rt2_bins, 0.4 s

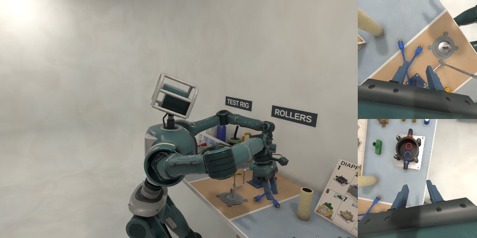R 473 -213 233, 28 -19 -94, -55 -83 1, 46. L 515 159 194, -8 -26 -96, -95 31 -1, 47. Base. Camera 227 -1065 718, -14 96 -23, 99 15 1

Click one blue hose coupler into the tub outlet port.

0 133 92 93 128 128 99 147 167 106 61 97 137 191 147 128 128 128
